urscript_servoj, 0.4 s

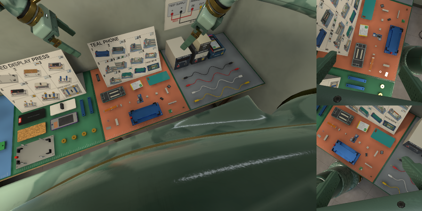R joints 68 69 -72 113 -119 77 -25, 448 -291 498, 31 29 -91, 70 -71 1, 110. L joints 82 22 -86 53 -100 87 -87, 586 123 481, 2 -42 -91, -100 -4 -1, 110. Torso joints 650. Base. Camera 68 -21 863, 38 -15 -91, -36 -93 0
servoj([1.1936, 1.2105, -1.2564, 1.9699, -2.0807, 1.3524, -0.4285]) # right
rq_move(0) # right
servoj([1.4371, 0.3847, -1.5009, 0.9176, -1.7469, 1.5187, -1.5135]) # left
rq_move(0) # left
set_torso([0.650])
set_base([0.000, 0.000, 0.0000])

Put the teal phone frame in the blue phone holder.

servoj([1.1407, 1.2062, -1.2062, 1.9717, -2.1021, 1.3591, -0.4324]) # right
servoj([1.4319, 0.3889, -1.4989, 0.9282, -1.7494, 1.5092, -1.5056]) # left
set_torso([0.616])
